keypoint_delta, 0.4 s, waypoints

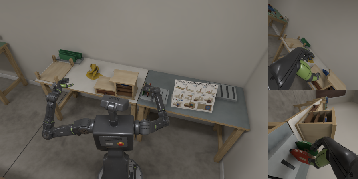R 156 1380 1349, 21 70 68, -95 -1 31, 29, tips 15 25 125, 23 69 125, 6 69 125, -10 40 66, -22 39 60. L -532 1069 1128, 70 26 66, 68 1 -73, 60, tips 15 -10 124, 21 -85 126, 4 -84 126, -13 -85 122, -28 -87 109. Base. Camera 1528, 1 71 70, 100 -1 0

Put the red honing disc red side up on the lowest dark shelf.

R510533535499499503507501499t500500500i500500500m500500500r500500500l501500500 L500500499498499504504499497t500500500m500499500r500500500l500500500 B500500500
